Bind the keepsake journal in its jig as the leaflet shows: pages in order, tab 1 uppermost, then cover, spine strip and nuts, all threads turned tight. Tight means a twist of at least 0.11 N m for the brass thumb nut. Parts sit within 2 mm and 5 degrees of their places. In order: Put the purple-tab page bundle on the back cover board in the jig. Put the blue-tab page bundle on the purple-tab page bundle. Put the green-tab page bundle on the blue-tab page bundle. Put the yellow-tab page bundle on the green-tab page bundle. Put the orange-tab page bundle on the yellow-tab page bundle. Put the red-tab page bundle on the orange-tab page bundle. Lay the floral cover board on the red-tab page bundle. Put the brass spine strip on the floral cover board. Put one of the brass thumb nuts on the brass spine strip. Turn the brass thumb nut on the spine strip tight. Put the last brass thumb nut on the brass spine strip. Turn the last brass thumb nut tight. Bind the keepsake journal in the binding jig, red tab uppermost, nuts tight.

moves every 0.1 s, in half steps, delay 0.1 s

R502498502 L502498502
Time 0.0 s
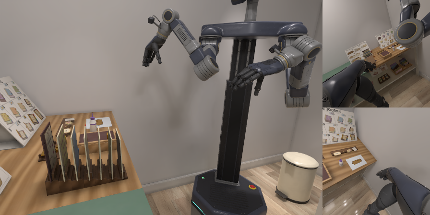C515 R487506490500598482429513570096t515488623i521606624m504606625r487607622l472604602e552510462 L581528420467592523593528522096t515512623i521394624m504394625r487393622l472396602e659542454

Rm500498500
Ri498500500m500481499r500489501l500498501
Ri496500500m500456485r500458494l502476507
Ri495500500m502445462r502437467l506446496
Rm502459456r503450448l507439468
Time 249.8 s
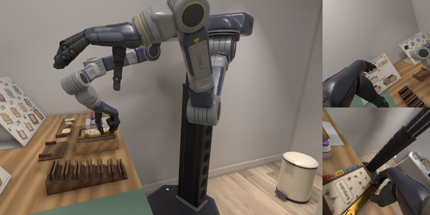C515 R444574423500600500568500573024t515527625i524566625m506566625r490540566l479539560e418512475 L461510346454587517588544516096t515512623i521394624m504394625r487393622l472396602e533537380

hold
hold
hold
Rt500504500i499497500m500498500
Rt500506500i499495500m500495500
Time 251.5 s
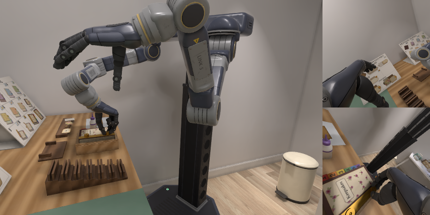C515 R444575423500600500574500567010t514533624i524558625m506558625r490540563l479539557e418514476 L461510346454587517588544516096t515512623i521394624m504394625r487393622l472396602e533537380

R500498504498610500500t503515495i499492497m499494497r500500497l500500498e481530598
R498498502498610500500t504517495m500493497l500500498
R498498502500610500500i498491497m500492497r500501497l500501498
R500498502500610500500l500501498e507530604
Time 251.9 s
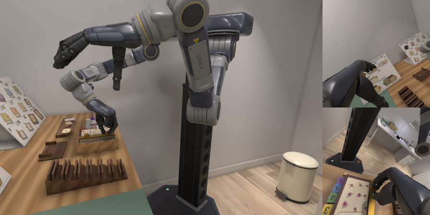C515 R444575423500600500600500503009t514534624i524558625m506558625r490540560l479540554e414520497 L461510347454587517588544516096t515512623i521394624m504394625r487393622l472396602e533537380

R500498504498610500500r500501498
R500498504498604500500
R500500504498598500500r500501499l500501499e533542564
R502500504498596500500
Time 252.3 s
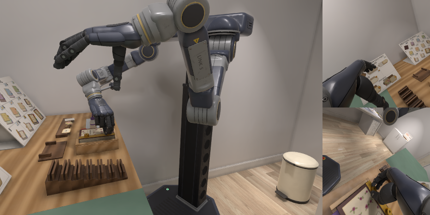C515 R444575423500600501563501422009t515535624i524559626m506558625r490541557l478541552e417526518 L461510347454587517588544516096t515512623i521394624m504394625r487393622l472396602e533537380

R502500502500596500500e542552524
R502500502500596500500i498489496m500492496r499501499
R502498502500602502500
R502498500500608502500
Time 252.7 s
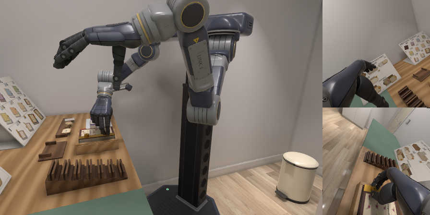C515 R444575423501600500496500400009t515535624i524559626m506558625r490542556l478542551e427538524 L461510347454587517588544516096t515512623i521394624m504394625r487393622l472396602e533537380

R502498500500610502500
R500498500500610502500e549550405
R500500502502612502500
R502498502502598502500e529514400
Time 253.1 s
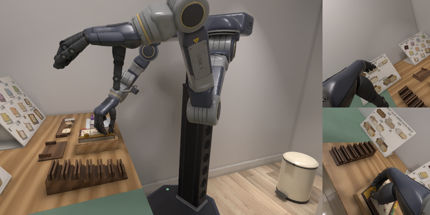C515 R444574423501600500424501435009t516534625i524558626m507557625r490543556l478542551e439552510 L461510347454587517588544516096t515512623i521394624m504394625r487393622l472396602e533537380

R502498502500556502500
hold
Rt502516494i498491497m499494497
R500498504t501512496i498493498m499496498
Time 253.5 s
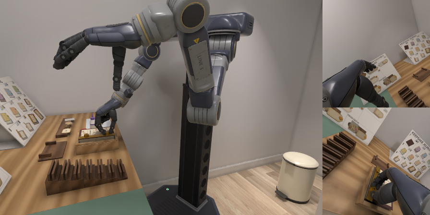C515 R444574423500600499403500475009t516534625i524558626m507557625r490543556l478542551e444554497 L461510346454587517588544516096t515512623i521394624m504394625r487393622l472396602e533537380

Rt501508498i499495499m500497499
Rt500502500i500499500m501499500
Rt500499500i500501500m501501500
Rt500498500i500502500m500502500
Rt500497499i500504499m500504499
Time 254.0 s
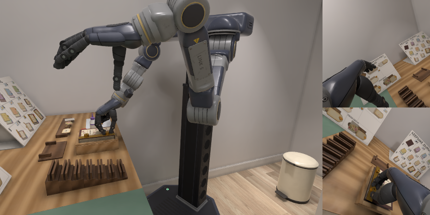C515 R444574423500600500403500475012t515532625i524559626m507558625r490543556l478542551e444554497 L461510346454587517588544516096t515512623i521394624m504394625r487393622l472396602e533537380

Rt500496500i500506500m500506500r500500501l500500501
Rt500496499i500506499m500506500r500500503l501498503
Rt500498500r500499503l500499503
Ri499501500r500498507l501498505
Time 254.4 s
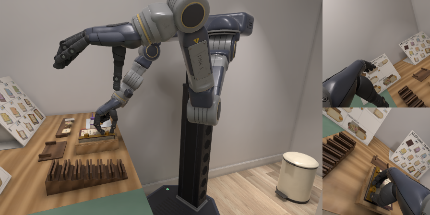C515 R444574423500600500403500475021t515528624i524565626m507564625r490542557l478541552e444554497 L461510347454587517588544516096t515512623i521394624m504394625r487393622l472396602e533537380

Rm500501500l500499503
R502500502500488500500r500500504
R500500502502452500500r500500502l500500502
R500498502500418500500r500500502e473488578
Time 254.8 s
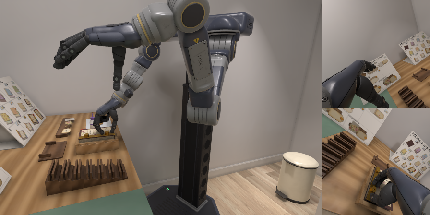C515 R444574423500600500404500471024t515527624i523566626m507566625r490540564l478539557e443554498 L461510346454587517588544516096t515512623i521394624m504394625r487393622l472396602e533537380

R500498502500404500500
R500498504500400500500l501500501e457462588
R502498502500400500500l501500501
R502498502498402500500
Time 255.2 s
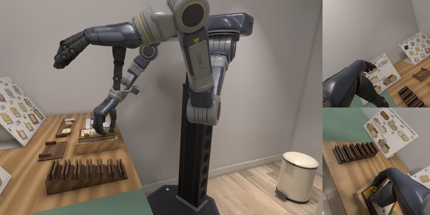C515 R444575423500600501443501418024t515527624i523566626m507566625r490540566l478539558e436549515 L461510347453587517588544516096t515512623i521394624m504394625r487393622l472396602e533537380

R500498502498402498500
R500498502500402498500
R498496500500404500500
R500496498498406498500
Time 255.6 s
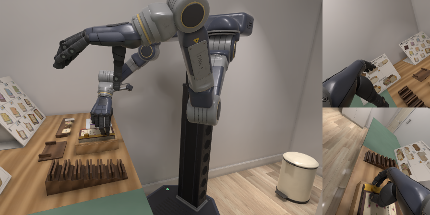C515 R444575424500600501514502401024t515527624i523566626m507566625r490540566l479539559e424534524 L461510347454587517588544516096t515512623i521394624m504394625r487393622l472396602e533537380

R502496498498406498500
R502496498496412498500
R500500500490446490500
R498502502486482484500
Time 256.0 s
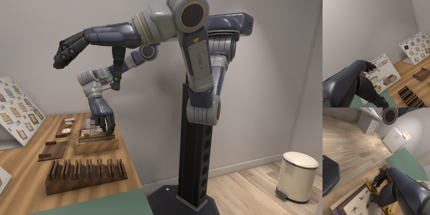C515 R444574423500600500574500433024t515527624i523566626m507566625r490540566l479539559e417526515 L461510347454587517588544516096t515512623i521394624m504394625r487393622l472396602e533537380

R498502504490498488500
R500500504
hold
hold
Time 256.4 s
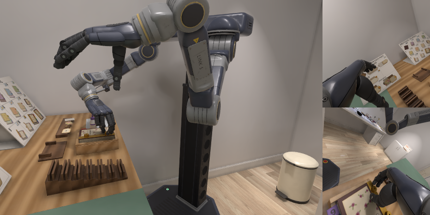C515 R444575423509599493579489439024t515527624i523566626m507566625r490540566l479539559e420530516 L461510347454587517588544516096t515512623i521394624m504394625r487393622l472396602e533537380

Rt500505500i500494500m500496500
R504500502500502500500
R504500502500516500500t500505500i500494500m500496500
R504500502500532500500t500505500i500494500m500495500
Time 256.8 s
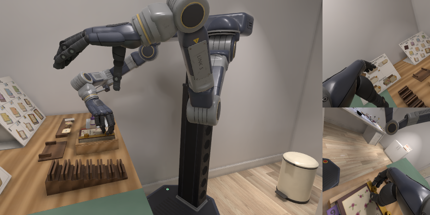C515 R444575423509599493578489439017t515531624i523562626m507563625r490540566l479539559e420530517 L461510347454587517588544516096t515512623i521394624m504394625r487393622l472396602e533537380

R502498502500538500500e510504532
R502498504500538500500t500499500i500499499m500495500
R502500502500538500500t502510497i499494498m499496498r500500499
R502500502500538500500t503520493i498489496m499492496r500500497l500500498
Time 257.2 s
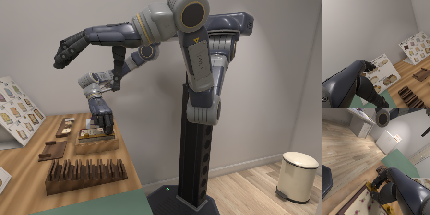C515 R444575423507599492560489421012t514533625i524559626m507560626r490540566l479539559e422532523 L461510347454587517588544516096t515512623i521394624m504394625r487393622l472396602e533537380

R502500502500538500500t503524491i498488496m499490495
R502498502500538500500t502518493i498490496m500492496r500500497l501500497
R502498502500538500500t503518493r500500497
R502500502500540500500l501501498
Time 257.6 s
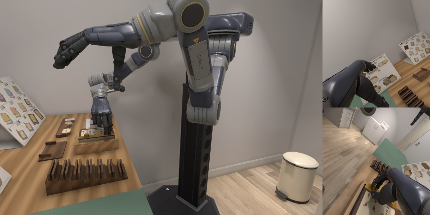C515 R445575423504599491538490408008t514535624i524557626m506560625r490540563l478539557e426535529 L461510347454587517588544516096t515512623i521394624m504394625r487393622l472396602e533537380

R502498502500540500500m499491496r500500497l500501498
R502498502500538502500
R502498502500538502500r500501497l500500498
R502498502500536500500e530532494
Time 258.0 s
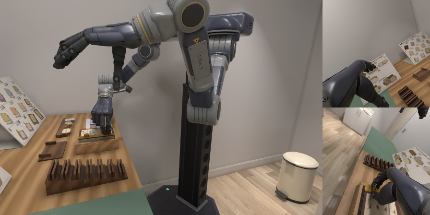C515 R445575423501599490506490401008t514535624i524557625m506560625r490540560l479540554e432541531 L461510347454587517588544516096t515512623i521394624m504394625r487393622l472396602e533537380

R502498500500522500500t504519493i497489496m500490495r500501498l500501498
Rr500501498l500501498
Rt504520492
Ri498488495m499490495r500501499
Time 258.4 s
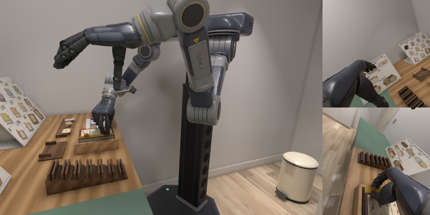C515 R445575423499599490488490401008t515535624i524557626m507560625r490541557l478541552e436545530 L461510347454587517588544516096t515512623i521394624m504394625r487393622l472396602e533537380

R502498502500502500500t503522492r500501499
R502500502500516500500
R502500502500532500500t504522491i497488495m499489495
R502498502500538500500t504523491
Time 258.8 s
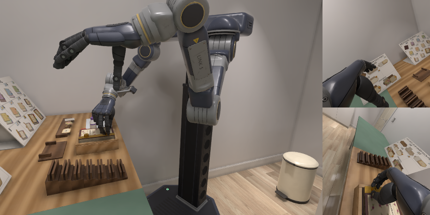C515 R445575423499599490484490402008t514535624i524557625m506560625r490543556l478541551e438547529 L461510347454587517588544516096t515512623i521394624m504394625r487393622l472396602e533537380

R502500502500538500500
R502500502500538502500i497487495
R502500502500536502500t505524490
R500500502500522500500m500488494
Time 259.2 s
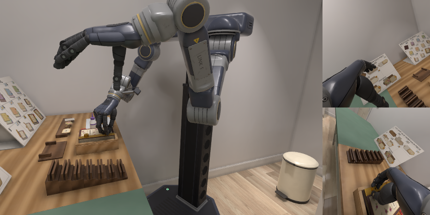C515 R445575423496599491456490411008t513535624i524557625m506560625r490543556l478541551e447554525 L461510347454587517588544516096t515512623i521394624m504394625r487393622l472396602e533537380

hold
Rt509525490m499487493
hold
Rt507519493i497491496m499490495
Rt502507498i499497499m500497499
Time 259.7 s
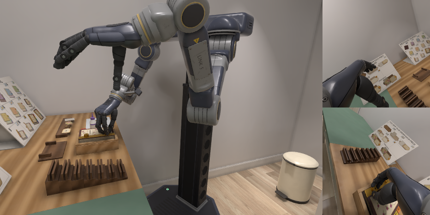C515 R445575423495599491448490415008t512535624i524557625m506561625r490543556l478541551e450557522 L461510346454587517588544516096t515512623i521394624m504394625r487393622l472396602e533537380

Rt500499500i500501500m501501500
Rt500498500i500502500m501502500
Rt500497500i500503500m501503500
Rt500496500i500504500m500504500
Rt501493500i500508500m500505500r500500503l500500503
Rt502493500i499508499m499502500r500499504l500499503
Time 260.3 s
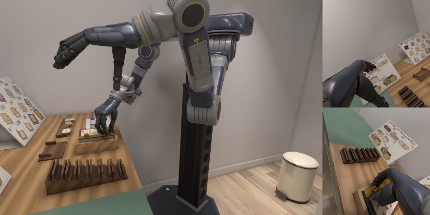C515 R445575423495599491448490415016t512532624i525561625m507565625r490543556l478541551e450557522 L461510347454587517588544516096t515512623i521394624m504394625r487393622l472396602e533537380

Rt503493501i499504500r500498507l501498506
Rt503495501r500499504l500499503
R504500502500494500500t503496501r500500504l500500503
R502498502500468500500r500500502l500500502
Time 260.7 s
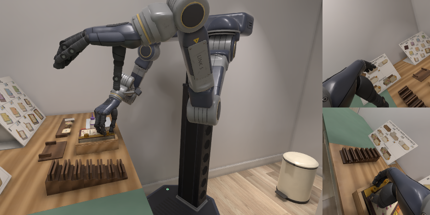C515 R445575423495599491448490415025t515527624i524567625m506566625r490541562l478540556e450557522 L461510347454587517588544516096t515512623i521394624m504394625r487393622l472396602e533537380

R502498502500438500500t502497501r500500502
R500498502500424500500r500500502
R498498502500422500500t499500501l501500501
R498498502498422500500r500499501
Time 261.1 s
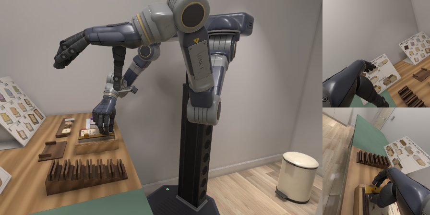C515 R445575424499600491491491401027t517525625i524567625m506566625r490541565l478540558e438547529 L461510347453587517588544516096t515512623i521394624m504394625r487393622l472396602e533537380

R498498500498424500500t498501500
R496498498498424500500t497501500l500499501
R498498498498422498500
R498498498498422498500
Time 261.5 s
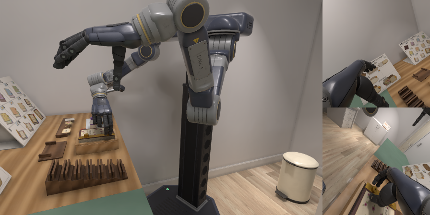C515 R445575424503600492540491409025t516526625i524567625m506566625r490540566l479539559e423531527 L461510347454587517588544516096t515512623i521394624m504394625r487393622l472396602e533537380

R498498498498428500500
R500498500500454500500t500501499
R500500502
hold
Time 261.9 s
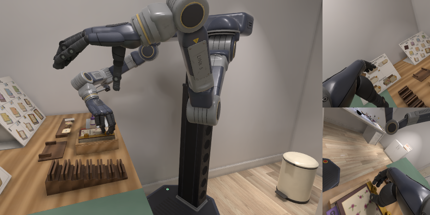C515 R444575423508599494579490439024t515527624i524567625m506566625r490540566l479539560e418528517 L461510346454587517588544516096t515512623i521394624m504394625r487393622l472396602e533537380

R502500502
hold
hold
Rt500503500i500496500m500496500
Rt500504500i500495500
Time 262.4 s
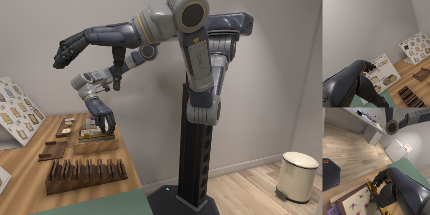C515 R444575423508599494579490439023t515528624i524566625m506566625r490540566l479539560e418528516 L461510347454587517588544516096t515512623i521394624m504394625r487393622l472396602e533537380

R504498500i500495500m500495500
Rt500503500i500495500m500495500
Rt500503500i500495500m500495500
Rt500503500i500495500m500495500
